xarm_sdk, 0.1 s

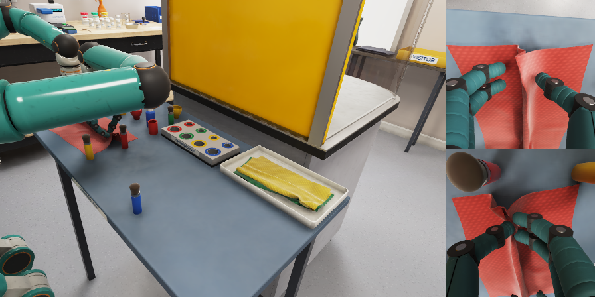R 420 -44 41, 0 -1 -100, -100 1 0, 0, tips 0 -16 144, 12 -2 146, -12 -1 144. L 417 132 35, -1 0 -100, 100 -1 -1, 36, tips 0 27 145, 12 -26 147, -12 -26 146. Base. Camera 82 -841 470, 65 57 -50, 69 -72 7
right.set_servo_cartesian([420.4, -44.1, 41.2, 179.7, -0.3, -90.4])
right.set_gripper_position(0)
right.move_thumb(0.0, -15.5, 144.3)
right.move_index(11.5, -1.5, 146.2)
right.move_middle(-11.5, -1.1, 144.3)
left.set_servo_cartesian([416.6, 132.0, 35.0, -179.4, 0.1, 89.2])
left.set_gripper_position(240)
left.move_thumb(0.0, 26.8, 145.4)
left.move_index(11.5, -26.0, 146.7)
left.move_middle(-11.5, -25.8, 146.4)
base.move(0.0, 0.0, 0.0)

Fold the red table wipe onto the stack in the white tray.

right.set_servo_cartesian([420.4, -44.1, 40.2, 179.7, -0.3, -90.4])
right.move_thumb(0.0, -12.5, 143.0)
right.move_index(11.5, -5.7, 144.2)
right.move_middle(-11.5, -1.8, 143.6)
left.set_servo_cartesian([416.6, 132.0, 26.0, -179.4, 0.2, 89.2])
left.set_gripper_position(242)
left.move_thumb(0.0, 27.6, 145.4)
left.move_index(11.5, -26.1, 146.7)
left.move_middle(-11.5, -25.9, 146.3)
base.move(0.0, -0.1, 0.0)
